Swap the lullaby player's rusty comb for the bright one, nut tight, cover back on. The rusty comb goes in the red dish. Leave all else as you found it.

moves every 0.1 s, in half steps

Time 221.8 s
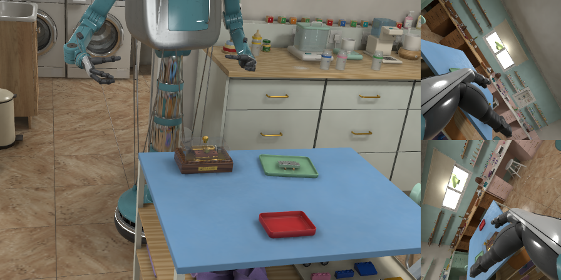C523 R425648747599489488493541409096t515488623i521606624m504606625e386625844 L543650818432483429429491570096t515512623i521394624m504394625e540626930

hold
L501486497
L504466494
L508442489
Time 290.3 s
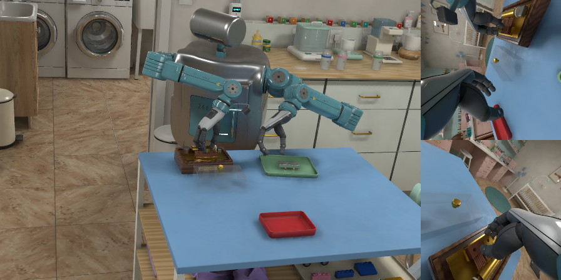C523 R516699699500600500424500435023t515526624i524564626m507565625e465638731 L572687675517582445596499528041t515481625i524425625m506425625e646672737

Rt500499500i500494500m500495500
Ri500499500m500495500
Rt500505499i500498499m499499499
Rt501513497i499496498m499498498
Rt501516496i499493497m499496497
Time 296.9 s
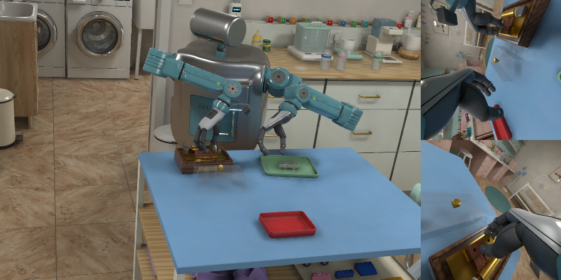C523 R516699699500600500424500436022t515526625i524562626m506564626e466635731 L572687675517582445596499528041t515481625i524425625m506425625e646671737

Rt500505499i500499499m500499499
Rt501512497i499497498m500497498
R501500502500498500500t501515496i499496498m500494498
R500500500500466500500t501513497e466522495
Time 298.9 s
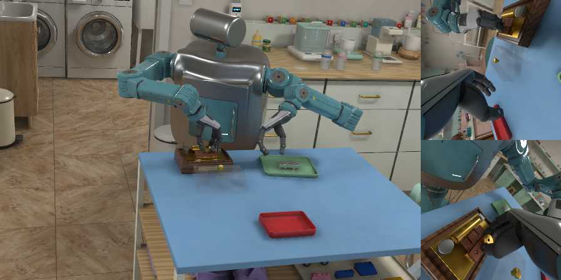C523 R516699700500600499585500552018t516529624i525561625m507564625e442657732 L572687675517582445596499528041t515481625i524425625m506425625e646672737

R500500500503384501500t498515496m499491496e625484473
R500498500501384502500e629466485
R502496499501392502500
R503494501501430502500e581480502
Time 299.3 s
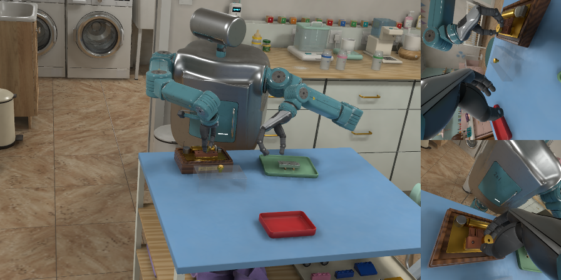C523 R516699700500600500523500597018t515529624i525561625m506564625e468654728 L572687675517582445596499528041t515481625i524425625m506425625e646672737

R503494501
hold
Rt500513497i498494499m500492497
Rt500510497i499496498m500494497
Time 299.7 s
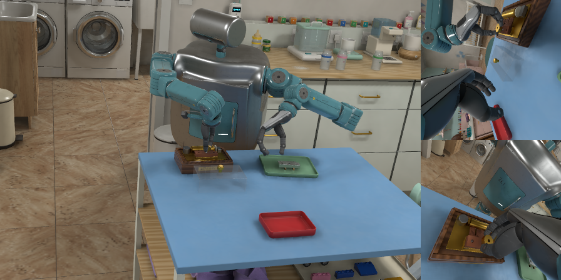C523 R516698700500600500518500598019t515528625i524561626m506564625e472652729 L572687675517582445596499528041t515481625i524425625m506425625e646672737

Ri499496498
Rt500512496i499495498m500493497
Rt500513497 Lt500503500i499496501m500504498
R500498500 Lt500513501i497486502m499517488
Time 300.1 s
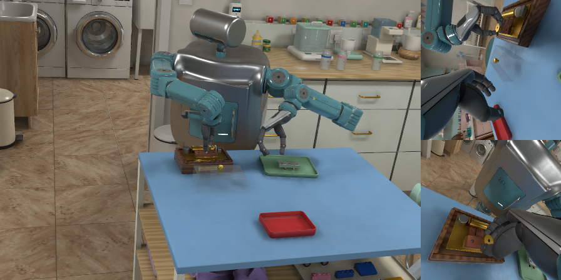C523 R516698700500600500518500598019t515528624i524561625m506564625e472652729 L572687675517582445596499528043t515483625i523422626m506428623e646672737

Lt500523500i495479501m499529468
Lt500526498i494478498m500524459
Lt500519498i494484497m501511466
Lm501502486
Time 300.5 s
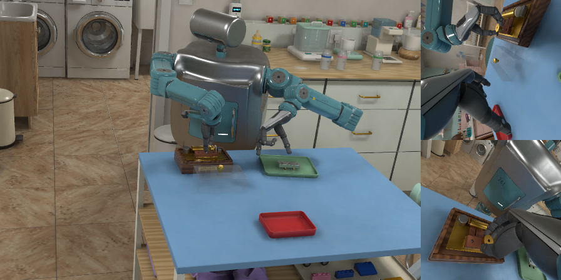C523 R516698700500600500518500598019t515528625i524561625m506564625e472652729 L572687675517582445596499528069t515510623i516396624m506456579e646672737

Lm501501494
Lm500500496
hold
Rt500511497 Lt500498501i500502501
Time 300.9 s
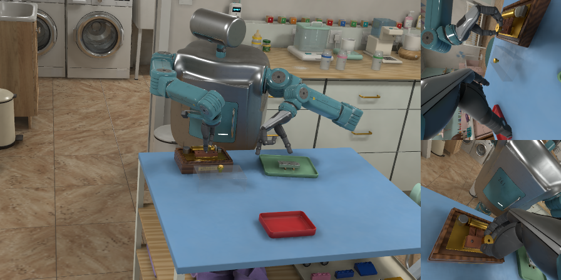C523 R516698700500600500518500598019t515528625i524561625m506564625e472652729 L572687675517582445596499528072t515512623i515395624m506456574e646672737

R500494500
R500490500
R500484500
R501478502 L496500500
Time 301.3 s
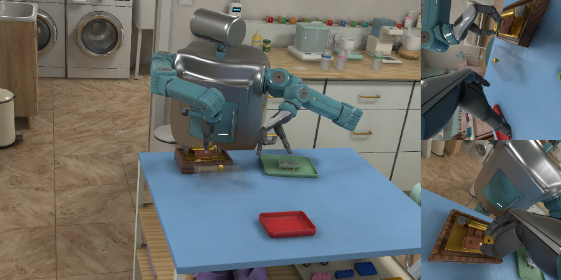C523 R516695700500600500518500598019t515528625i524561625m506564625e472651729 L572687675517582445596499528068t515510624i515398625m506456574e646672737

R500470500 L480500501
R497464499500502500500 L459502503
R487466496500520500500 L431504505
R472474494500542500500 L411504509
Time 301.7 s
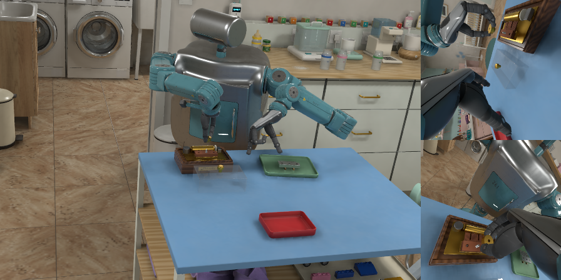C523 R514688699500600500528500596019t515528624i524561625m506564625e470648729 L561687676517582445596500528068t515510624i515398625m506456574e639677729

R459484489500562500500e408490504 L397504513
R452492488499572498500t500512497e389492511 L393504522
R449496487499578498500e386498517 L395504532
R449500487502578499500t501514496m500492497e389500529 L401504543
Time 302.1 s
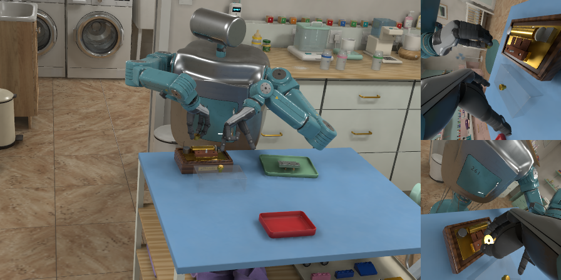C523 R504687697499600499573501568019t515528624i524561625m506564625e449646731 L539688681517582445596499529068t515510624i515398625m506456574e618683714

R449500487502578499500t501515496i499494499 L407504555
R452498488499578498500t501516495m500491496 L414504565
R454498489499572498500i498493498 L427504568
R459500489499562498500 L440504564e425490479
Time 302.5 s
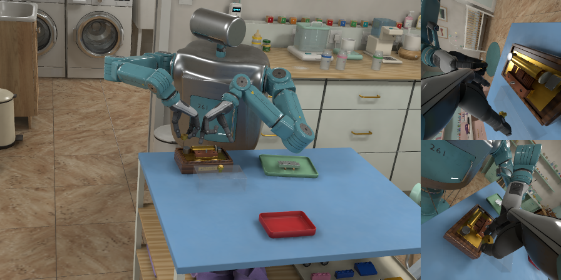C523 R494687694500600500598500521018t515529624i524561625m506563625e428646739 L521689695517582445596500528068t515510624i515398625m506456574e597685707

R469500491500548500500 L455508549e451478482
R478500496502536499500 L468512534e471476487
R485498496500526500500t501513496i499495498m500492497 L482518518e492484493
R487500497500518500500t500511498i499496499m500494498 L493520508e505492497
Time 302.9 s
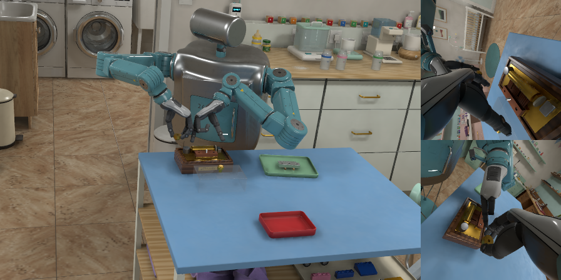C523 R489687693500600500600500496019t515528624i523561625m507563625e420645745 L515692701517582445596500529068t515510624i515398625m506456574e589681704

R495500498500510500500 L499514503
R497500499 L500504500
hold
hold
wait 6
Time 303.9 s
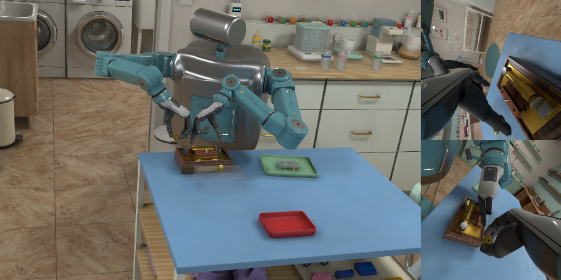C523 R489687693500600500600500493019t515528625i523561626m507564625e419645746 L515693701516582445596500528068t515510624i515398625m506456574e590681704

Le508478494
Le515456490
Le519444488
Le517442489
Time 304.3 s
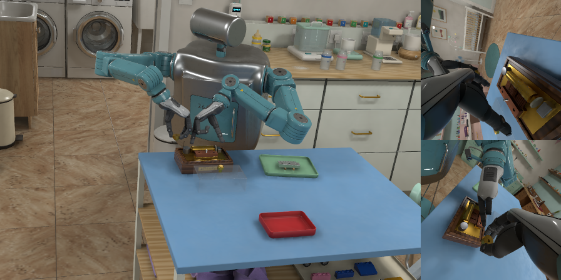C523 R489687693500600500600500493019t515528625i523561626m507564625e419644746 L515693701516582445596500528068t515510624i515398625m506456574e592673703

Le512458492
L502500499500500500500
L500500500
hold
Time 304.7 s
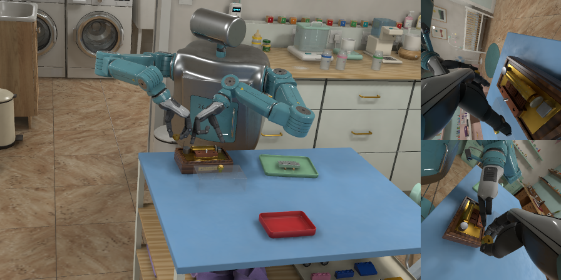C523 R489687693500600500600500493019t515528625i523561626m507564625e419645746 L515693701516582445596500528068t515510624i515398625m506456574e594668702

hold
hold
L500512500
L500524500
L500534500
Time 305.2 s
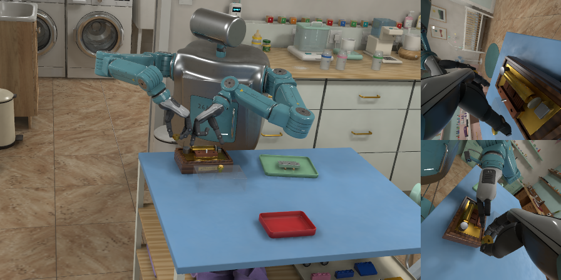C523 R489687693500600500600500493019t515528625i523561626m507564625e419645746 L515696701517582445596500528068t515510624i515398625m506456574e594669702

L500538500
L500534500
L500526500
L500518500
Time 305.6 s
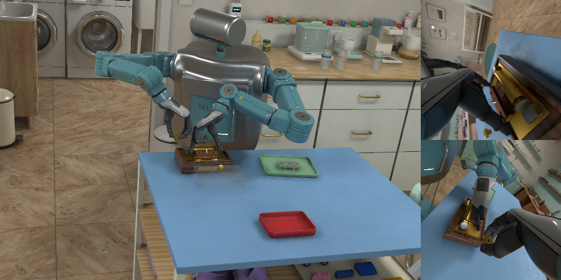C523 R489687693500600500600500493019t515528625i523561626m507564625e419645746 L515703701517582445596500528068t515510624i515398625m506456574e595674703

L500514500
hold
hold
hold
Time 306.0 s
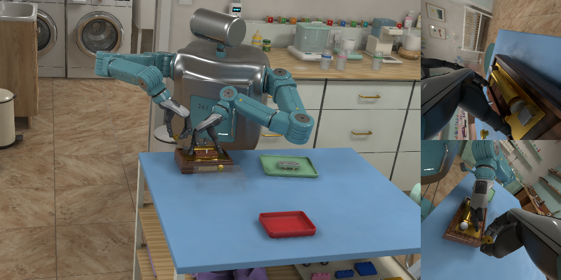C523 R489687693500600500600500493019t515528625i523561626m507564625e419645746 L515705701516582445596500528068t515510624i515398625m506456574e595675703

Lt501495501i500505501
hold
Lt500495500i500503500
Lt500496500i500494499
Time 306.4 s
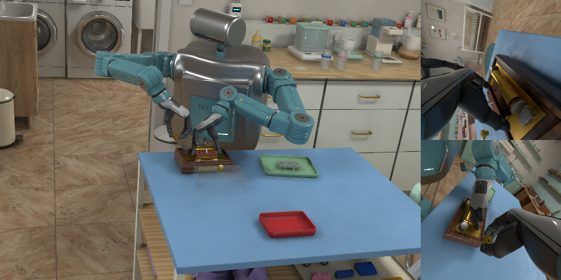C523 R489687693500600500600500493019t515528625i523561626m507564625e419645746 L515704701516582445596500528059t515504625i515405627m506456574e595675703

Lt500496500
Lt500496500
Lt500496500
Lt500499500
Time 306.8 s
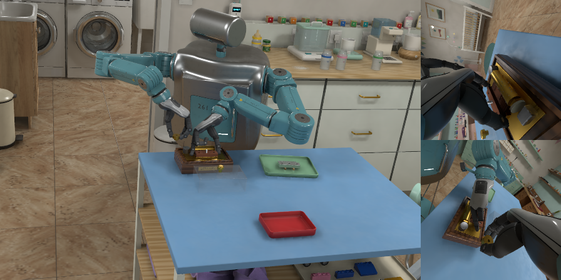C523 R489687693500600500600500493019t515528625i523561626m507564625e419645746 L515705701516582445596500528057t516500625i515400626m506456574e596675703

Lt500495501i500505501
Rt501511496i500496498m499493497 Lt500485501i500514503m500500497
Lt500475500i500523503
Lt501473499i501523502m500500497
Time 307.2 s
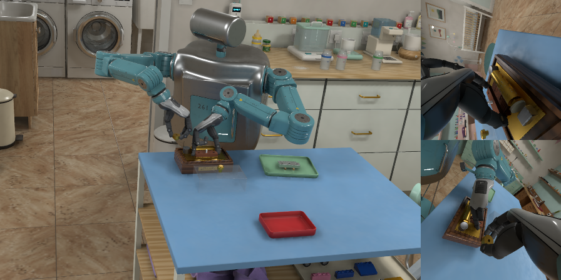C523 R489687693500600500600500493019t516528624i524561625m506563625e419645746 L515704701516582445596500528052t515498625i515407627m506456571e595675703

L500498500m500500497
L500492500m500500497
L500484500m500500497
L500476500i500520501m500500497
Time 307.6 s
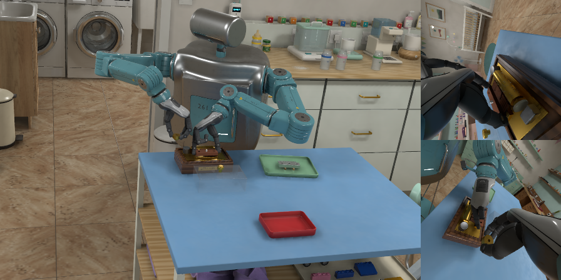C523 R489687693500600500600500493019t516528624i524561625m506563625e419645746 L515702701516582445596500528051t516498625i516408627m506456568e595674703

L500468500
L501464502m500500497e496472493
L511466486
L530476456m501500497
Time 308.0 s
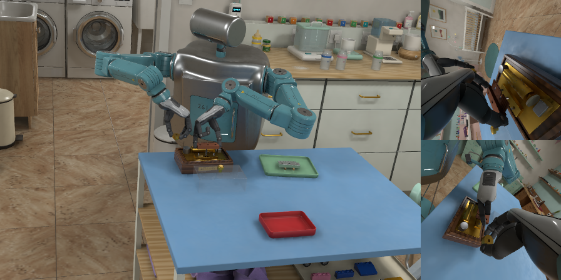C523 R488687693500600500600500493019t516528624i524561625m506563625e419645746 L517696699516582445596500528050t516497625i515408627m506456564e596669702

L548486427500498500500
L563494408500496500500
L571498400
L573500396499496503500
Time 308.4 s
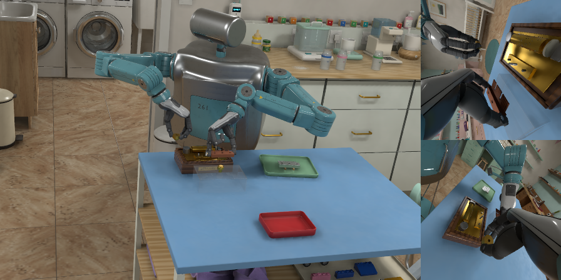C523 R489687693500600500600500493019t516528624i524561625m506563625e419645746 L530695679518582446595500530050t516497625i515407627m507456563e614668707

L571498395
L571498395500496500500e552486528
L572498397e538484523
Rt499511498i499496499 L572498397498496501500
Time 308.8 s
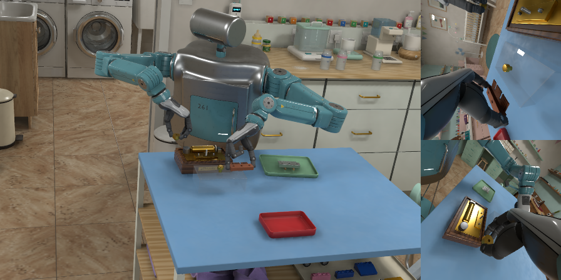C523 R489687693500600500600500493019t516528624i524561625m506563625e419645746 L546695657519582446595500533050t516497625i515407627m507456563e625666714

L572498397498496501500
L572500397
L571498395500496500500
L571498395
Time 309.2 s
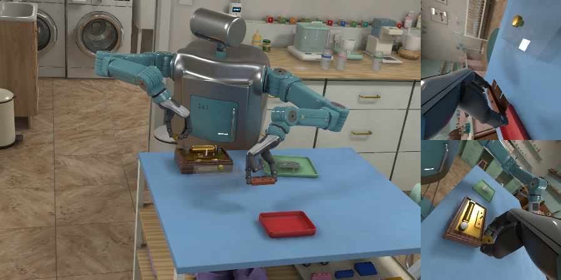C523 R489687693500600500600500493019t515528624i524561625m506563625e419645746 L561695634520583447594500535050t516497625i515407627m507456563e627665715

L571498395497496499500
L572498397497496499500
L563508406t499474498i501520501m500499500
L552524420497498499500
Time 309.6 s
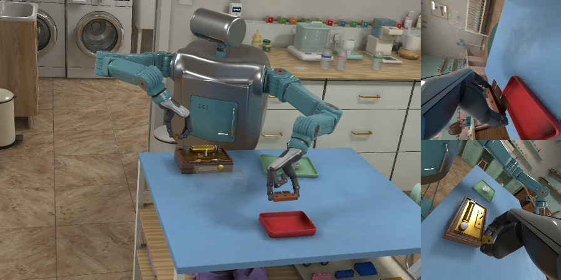C523 R489687693500600500600500493019t515528625i524561625m506563625e419644746 L576696613521582447593500537050t515496625i515407627m507455563e619665710

L537540444
L518546473499498498500
L503544492
L499536498t502476499
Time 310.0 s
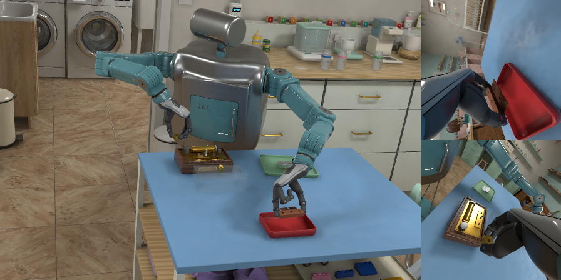C523 R489687693500600500600500493019t515528625i524561625m506563625e419644746 L580706607522582447592500538050t514496625i516406627m507455563e613668707

L498522501
L498508501
hold
hold
hold
